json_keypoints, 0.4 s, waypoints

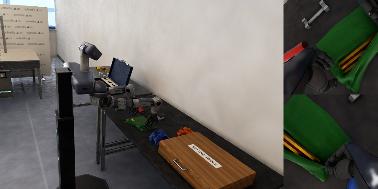R 528 -85 882, -67 -4 -74, 71 26 -65, 0, tips 15 41 124, 21 51 126, 2 47 125, -13 47 122, -27 49 109. L 472 103 912, -38 -3 -93, -92 -5 38, 32, tips 14 -23 124, 22 -70 126, 4 -70 126, -12 -70 122, -28 -72 110. Base. Camera -312 -1577 1799, 43 83 -35, 90 -43 8
{"right": {"points": [608.5, -80.3, 971.5, 521.3, -87.5, 888.7, 535.5, -82.3, 875.7], "thumb": [14.9, 40.7, 124.4], "index": [21.2, 51.1, 125.9], "middle": [2.3, 46.6, 125.4], "ring": [-12.8, 47.0, 122.0], "little": [-27.2, 49.2, 109.3]}, "left": {"points": [517.5, 106.8, 1023.0, 448.5, 101.9, 921.6, 496.3, 104.7, 902.1], "thumb": [13.9, -23.0, 124.3], "index": [21.9, -70.1, 126.1], "middle": [3.6, -69.5, 125.6], "ring": [-12.4, -69.8, 121.6], "little": [-27.7, -71.6, 109.5]}, "base": [0.0, 0.0, 0.000]}

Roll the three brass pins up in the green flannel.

{"right": {"points": [608.5, -80.3, 971.6, 521.4, -87.5, 888.8, 535.6, -82.3, 875.7], "thumb": [19.4, 73.6, 107.6], "index": [18.9, 29.5, 115.7], "middle": [4.7, 37.7, 120.6], "ring": [-12.8, 47.8, 121.9], "little": [-27.5, 49.5, 109.3]}, "left": {"points": [461.9, 93.0, 1027.7, 414.9, 85.0, 914.6, 463.5, 95.7, 905.1], "thumb": [14.8, -24.0, 124.1], "index": [21.1, -69.2, 125.3], "middle": [3.1, -70.1, 125.2], "ring": [-12.4, -69.2, 121.6], "little": [-27.7, -71.9, 109.5]}, "base": [0.0, 0.1, 0.000]}
